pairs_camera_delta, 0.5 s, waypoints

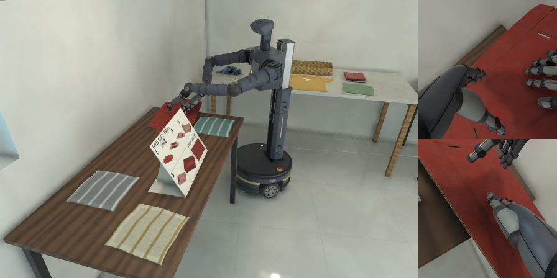R -111 -205 2229, 0 87 50, -95 15 -27, 30, tips 56 104 74, 27 143 98, 4 156 99, -18 145 97, -40 123 85. L -224 -197 2095, 1 87 50, 96 14 -26, 96, tips 15 13 123, 21 -106 124, 4 -106 125, -13 -107 121, -28 -101 104. Base. Camera 1703, -1 -87 -50

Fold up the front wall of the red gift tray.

R: position x=+29 y=+5 z=-6 rotation rx=-0.1 ry=+0.6 rz=-0.6 grip=-2 thumb thumb_x=+1 thumb_y=+0 thumb_z=+0 index index_x=+0 index_y=+1 index_z=-2 middle middle_x=+1 middle_y=-6 middle_z=+7 ring ring_x=+0 ring_y=-1 ring_z=+1 little little_x=+1 little_y=-1 little_z=+2 | L: position x=+0 y=+0 z=+0 rotation rx=+0.1 ry=-0.2 rz=-0.4 thumb thumb_x=+0 thumb_y=+0 thumb_z=+1 index index_x=+0 index_y=-1 index_z=+0 middle middle_x=+0 middle_y=+0 middle_z=+0 ring ring_x=+0 ring_y=+1 ring_z=+1 little little_x=-1 little_y=-3 little_z=-2 | base forward=+0 left=+0 turn_left=+0.0
